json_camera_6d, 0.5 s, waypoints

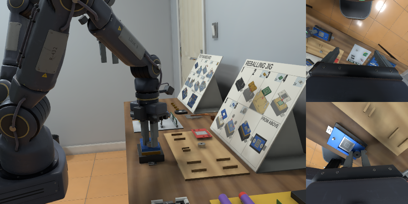R -8 119 905, 5 98 19, 72 9 -69, 24. L -161 -155 1122, 6 98 19, -48 -14 87, 110. Camera 349, -6 -98 -19
{"right": {"position": [-0.008, 0.119, 0.905], "rotation": [0.693, -0.175, 0.700, 0.719, 0.094, -0.689], "gripper": 0.024}, "left": {"position": [-0.161, -0.155, 1.122], "rotation": [-0.876, 0.141, -0.461, -0.478, -0.144, 0.866], "gripper": 0.110}}

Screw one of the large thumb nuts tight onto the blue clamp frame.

{"right": {"position": [-0.008, 0.119, 0.905], "rotation": [0.933, -0.116, 0.341, 0.356, 0.161, -0.920], "gripper": 0.000}, "left": {"position": [-0.161, -0.155, 1.122], "rotation": [-0.876, 0.142, -0.460, -0.478, -0.143, 0.866], "gripper": 0.110}}
